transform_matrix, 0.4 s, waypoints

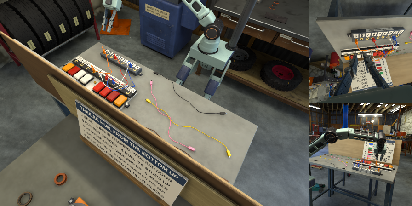R 443 -553 182, 67 15 -72, -23 97 0, 22. Base. Camera 1154 274 836, -50 -31 -81, -56 83 3
matrix: -0.704 -0.225 0.673 0.443 -0.165 0.974 0.153 -0.553 -0.690 -0.003 -0.723 0.182; gripper: 0.022
base: 0.000 0.000 0.000

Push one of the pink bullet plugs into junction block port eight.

matrix: -0.705 -0.225 0.673 0.443 -0.165 0.974 0.154 -0.553 -0.690 -0.003 -0.724 0.182
base: 0.037 -0.001 0.000
